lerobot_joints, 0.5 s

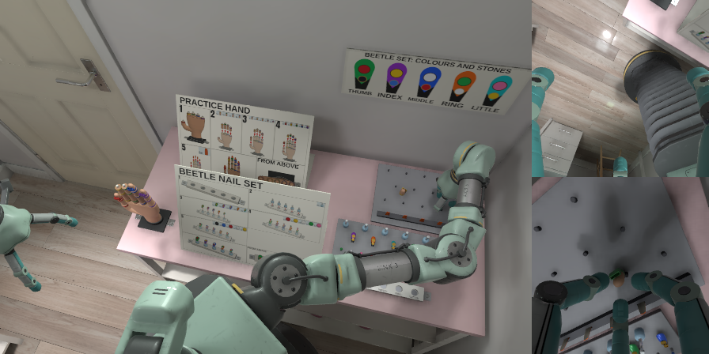R joints 113 130 -102 66 -140 108 -68, -53 -777 56, 0 0 -100, -87 50 0, 28, tips 0 -22 147, 19 11 147, -19 11 147. L joints 121 26 -90 96 -105 125 -62, 441 99 398, 0 0 -100, 0 -100 0, 142, tips 0 82 147, 71 -41 147, -71 -41 147. Torso joints 369. Base. Camera -131 -108 1149, 41 -28 -87, -68 -73 -8
{"right_j1.pos": 112.8, "right_j2.pos": 130.3, "right_j3.pos": -101.8, "right_j4.pos": 65.7, "right_j5.pos": -140.3, "right_j6.pos": 108.3, "right_j7.pos": -67.9, "right_grip.pos": 20, "right_thumb_x.pos": 0.0, "right_thumb_y.pos": -21.9, "right_thumb_z.pos": 146.5, "right_index_x.pos": 18.7, "right_index_y.pos": 11.0, "right_index_z.pos": 146.5, "right_middle_x.pos": -18.9, "right_middle_y.pos": 11.3, "right_middle_z.pos": 147.0, "left_j1.pos": 121.0, "left_j2.pos": 26.2, "left_j3.pos": -89.8, "left_j4.pos": 95.8, "left_j5.pos": -104.6, "left_j6.pos": 125.3, "left_j7.pos": -61.6, "left_grip.pos": 100, "left_thumb_x.pos": 0.0, "left_thumb_y.pos": 82.0, "left_thumb_z.pos": 146.6, "left_index_x.pos": 71.1, "left_index_y.pos": -41.1, "left_index_z.pos": 146.5, "left_middle_x.pos": -71.1, "left_middle_y.pos": -41.0, "left_middle_z.pos": 146.5, "t1.pos": 369.3, "forward.pos": 0.0, "left.pos": 0.0, "turn_left.pos": 0.0}

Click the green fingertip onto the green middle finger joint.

{"right_j1.pos": 115.7, "right_j2.pos": 130.4, "right_j3.pos": -105.3, "right_j4.pos": 64.0, "right_j5.pos": -140.1, "right_j6.pos": 105.5, "right_j7.pos": -68.2, "right_grip.pos": 20, "right_thumb_x.pos": 0.0, "right_thumb_y.pos": -22.0, "right_thumb_z.pos": 146.5, "right_index_x.pos": 18.6, "right_index_y.pos": 11.2, "right_index_z.pos": 147.0, "right_middle_x.pos": -19.2, "right_middle_y.pos": 11.1, "right_middle_z.pos": 147.0, "left_j1.pos": 121.0, "left_j2.pos": 26.2, "left_j3.pos": -89.8, "left_j4.pos": 95.8, "left_j5.pos": -104.6, "left_j6.pos": 125.3, "left_j7.pos": -61.6, "left_grip.pos": 100, "left_thumb_x.pos": 0.0, "left_thumb_y.pos": 82.0, "left_thumb_z.pos": 146.6, "left_index_x.pos": 71.1, "left_index_y.pos": -41.1, "left_index_z.pos": 146.5, "left_middle_x.pos": -71.1, "left_middle_y.pos": -41.1, "left_middle_z.pos": 146.5, "t1.pos": 369.3, "forward.pos": -0.1, "left.pos": 0.0, "turn_left.pos": 0.0}
